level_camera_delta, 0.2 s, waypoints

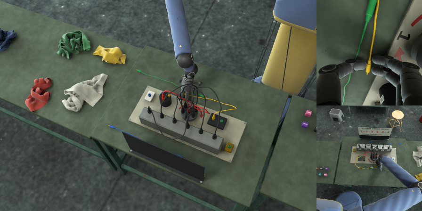R 1 1759 1007, -16 99 -4, -22 -8 -97, 13, tips 0 -18 159, 15 17 160, -15 18 160. Base. Camera 2623, -8 88 47, 100 9 0

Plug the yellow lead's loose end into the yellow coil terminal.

R499503500496500501492t500504500i500496501m500495500
